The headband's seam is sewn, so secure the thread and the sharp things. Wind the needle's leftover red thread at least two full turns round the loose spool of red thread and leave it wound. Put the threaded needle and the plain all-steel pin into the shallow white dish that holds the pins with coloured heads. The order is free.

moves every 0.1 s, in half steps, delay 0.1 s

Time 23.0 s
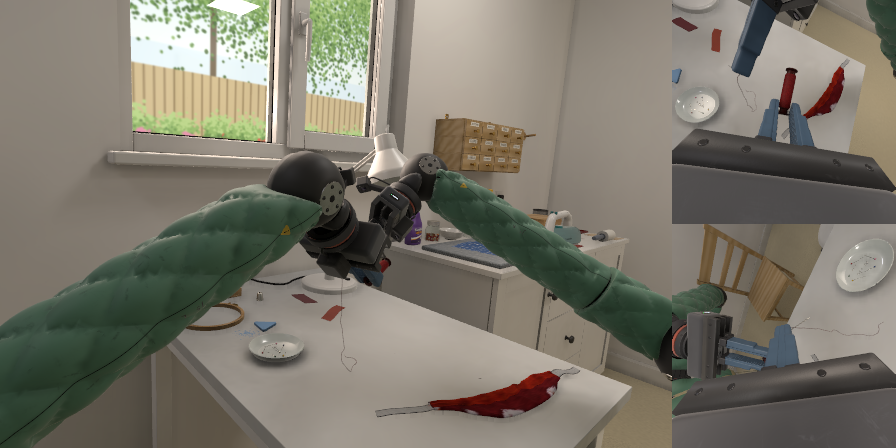C509 R507539416438564455503559581000e643561393 L517542401543564563583500444016e420561278

hold
hold
L501496498
R501492494 L500498500
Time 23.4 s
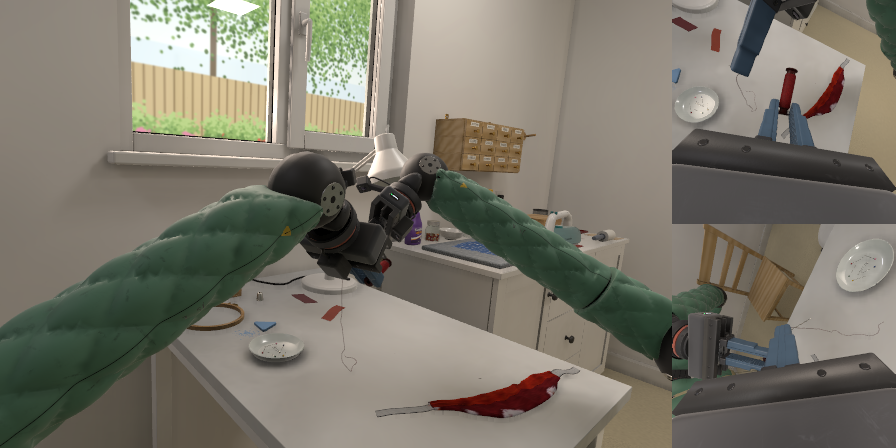C509 R507539416438564455503559581000e643561393 L517542401543564563583500444016e421561278

R505468482 L498508504
R510444467503500499500 L493518510
R526442455 L486518513
R543458448 L480512517
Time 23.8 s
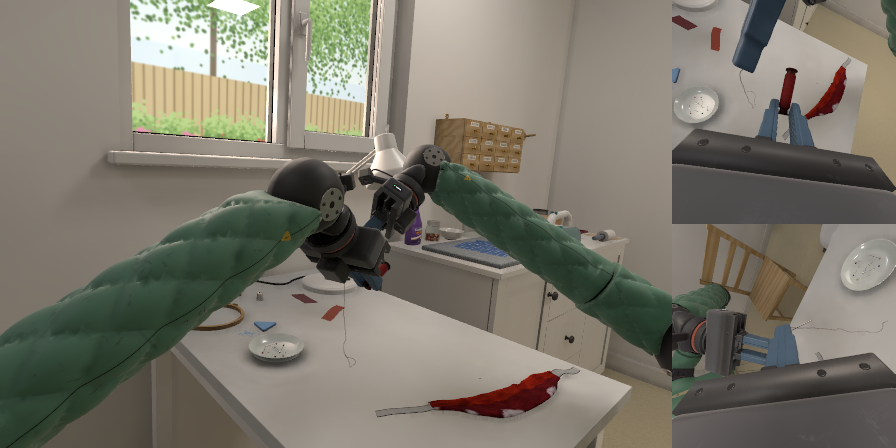C509 R510531410438565456503558581000e645558393 L515546403543564563583500444016e421562278

R562482442 L474504520
R572506440 L469494520
R574540453 L466480514
R566568473 L469466504
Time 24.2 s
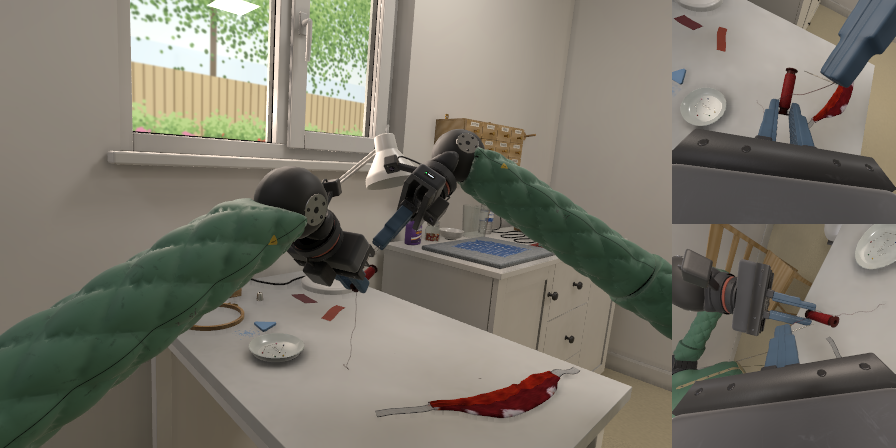C509 R522530400438565456503558582000e663555387 L510546407543564563583500444016e420561278

R546590503 L479458493
R521596529 L490456484
R489590551 L503458477
R461578566 L515462472
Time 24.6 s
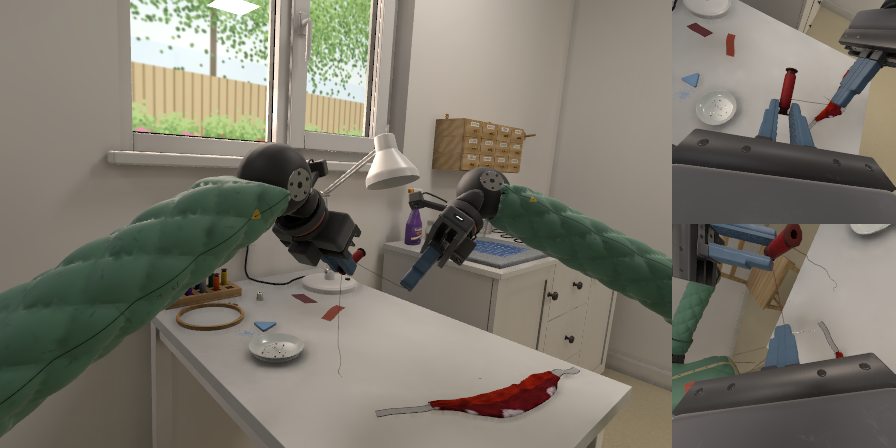C509 R529549403438565456503558581000e671558382 L506538406543564563583500444016e418557277

R436552570500500500500 L528472467
R421524569 L535484467
R412488560 L540498471
R409458549 L540512476
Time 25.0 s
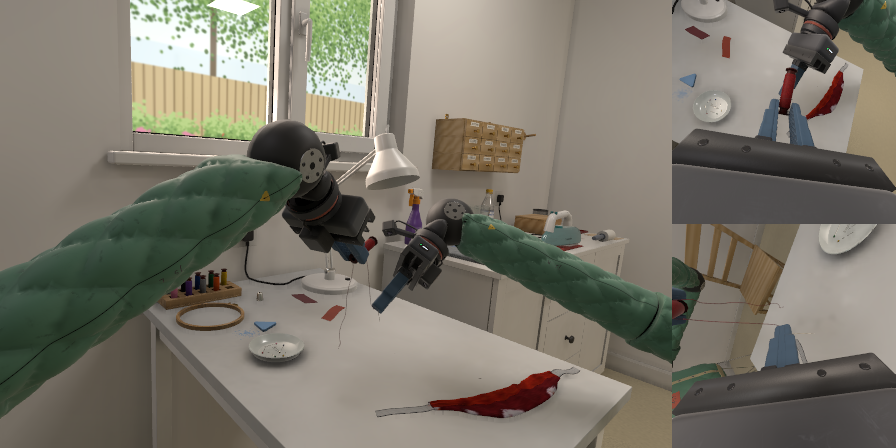C509 R516559418438564455502559581000e652566388 L513534400543564563583500444016e418555278

R416428531 L536524483
R429408515 L532532490
R452394493 L523536499
R471388478 L514540507
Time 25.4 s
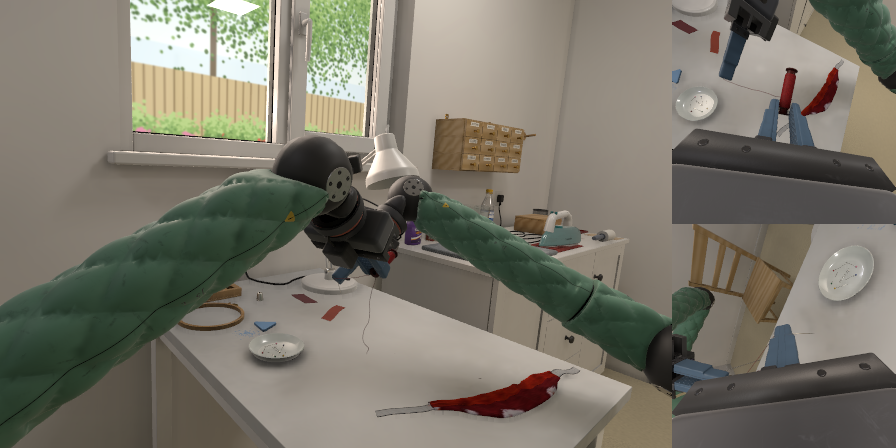C509 R500545424438564455502559581000e633562395 L520540398543564563583500444016e420560279

R499388459 L503540515
R521398446 L493538521
R546418438 L483528525
R565434432 L473522526
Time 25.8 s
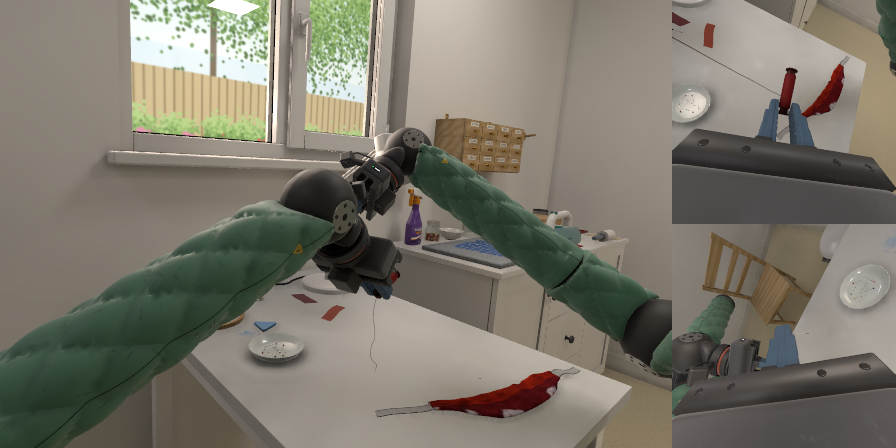C509 R501524415438565456503558581000e634554397 L520548402543564563583500444016e422564278

R582460430 L464510526
R591488433 L462500525
R593520443 L459486522
R590546452 L460476515
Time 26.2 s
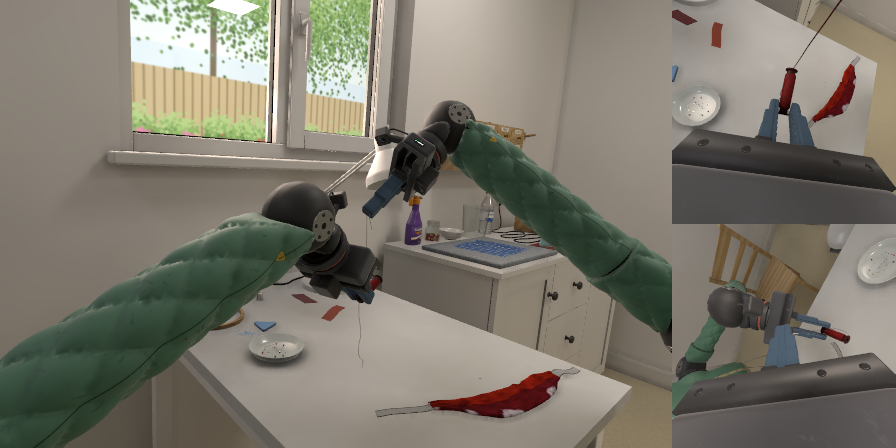C509 R518518402438565456503558581000e655552392 L512551408543564563583500444016e421563278

R577572468 L464466508
R564588486 L470460500
R542600506 L480454492
R524604524 L488452485
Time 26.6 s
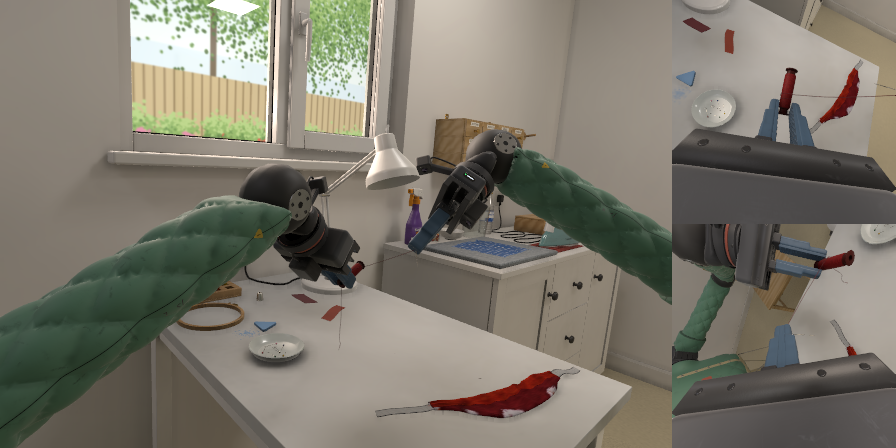C509 R534537398438565456503558581000e676551381 L505542409543564563583500444016e419558277

R495598540 L499456479
R471590551 L509460473
R447574558 L521466468
R431550563 L531474467
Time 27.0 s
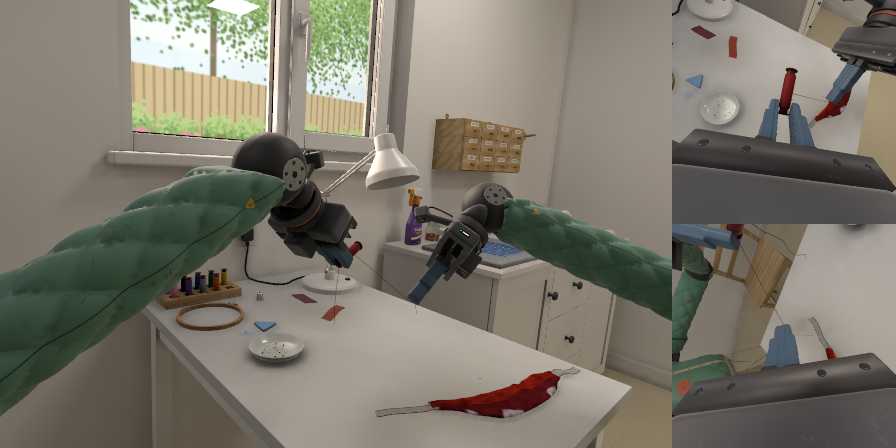C509 R529556408438564455502559581000e672560381 L507535404543564563583500444016e417555277

R415522564 L537484468
R408494560 L541496469
R408460547 L539510477
R414436532 L537520481
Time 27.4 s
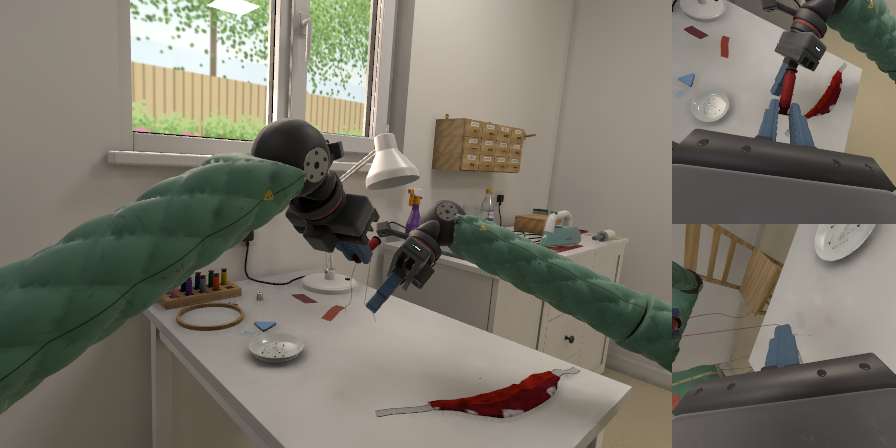C509 R514559420438564455502559581000e649567389 L514534399543564563583500444016e418555278

R427410514 L532530490
R445398494 L524538497
R471390474 L514540507
R495392457 L503540515
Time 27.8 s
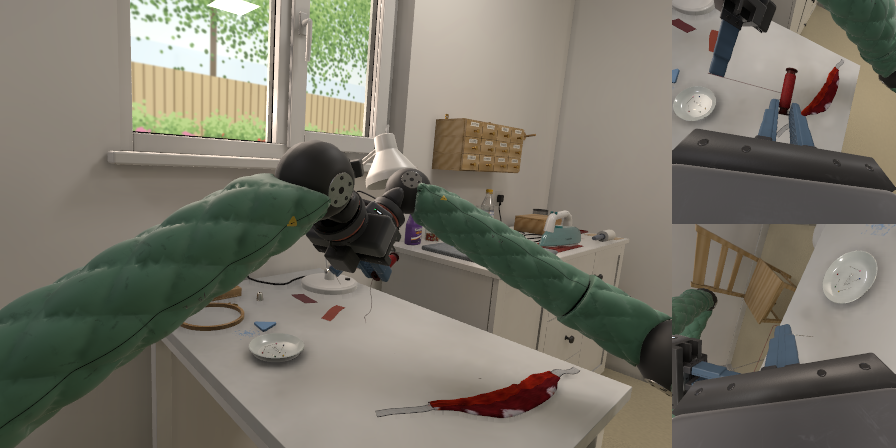C509 R500541422438565455503559581000e633561395 L520541398543564563583500444016e420559279

R525402443e502480505 L491536522
R549422433e529486497 L480528526
R570450431 L468514526
R584478433 L465502524
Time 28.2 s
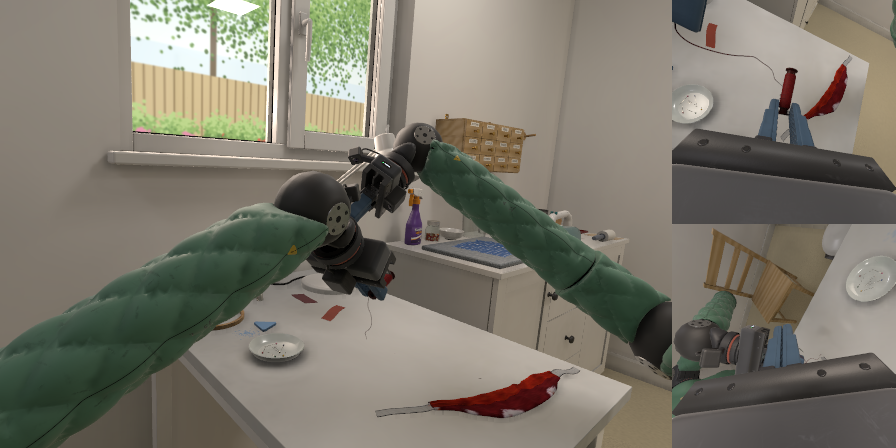C509 R506523410438565456503558581001e640556395 L517549404543564563583500444016e421562278

R590516443 L460488520
R590546457 L461476514
R573574482 L469464504
R550590504 L478458495
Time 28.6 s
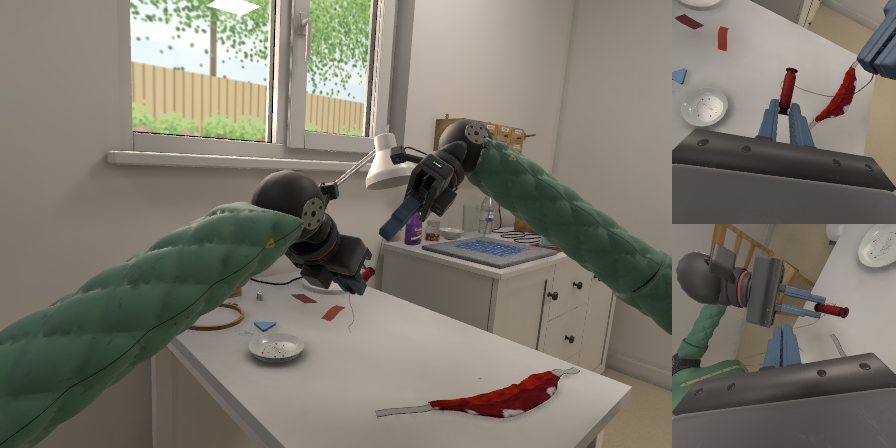C509 R524528400438565456503558581001e664555387 L509546408543564563583500444016e419559277

R517598527 L490456486
R485590546 L505458478
R454564557 L519468472e505496507
R435536559 L531482471e511504510
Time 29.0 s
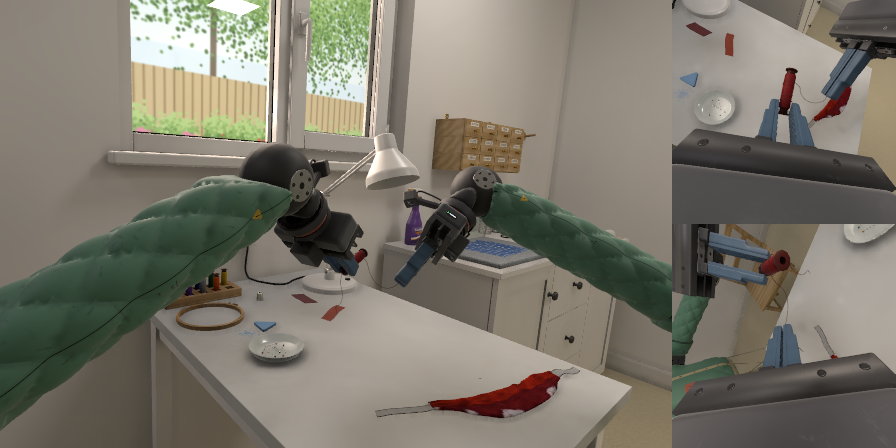C509 R526548407438564455502559581001e664561384 L508538405543564563583500444016e418556277

R426496547 L534498475
R424466533 L531508480
R441438510 L523520490
R458430494 L518524496
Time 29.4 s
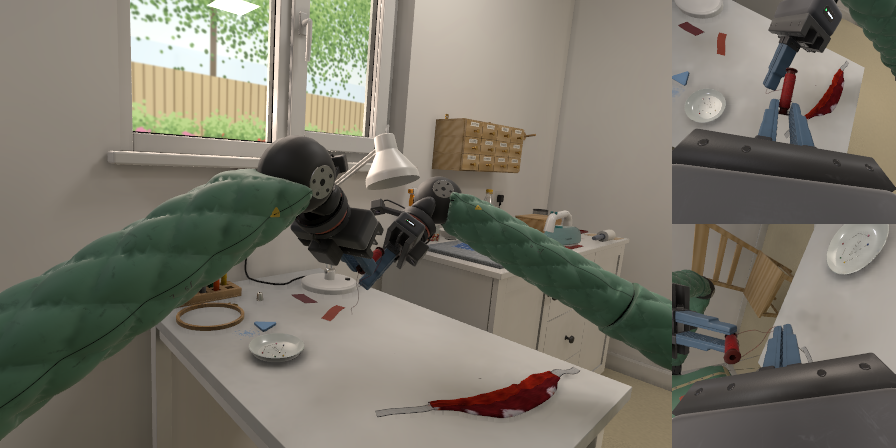C509 R511547417438564455502559581001e646564391 L515539401543564563583500444016e419558278

R478450491 L510514498
hold
R501494498 L501498498
hold
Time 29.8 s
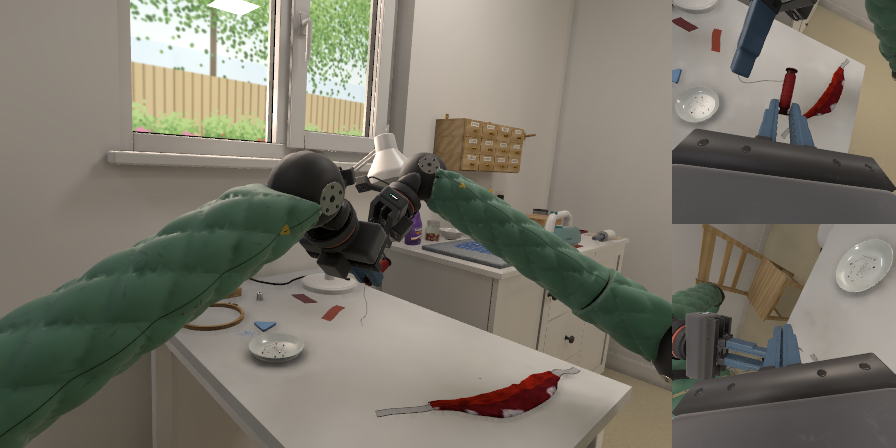C509 R507539416438565455503558581001e642562393 L517542401543564563583500444016e420559278

hold
R499496497
L499496497
R500496496 L497496496
hold
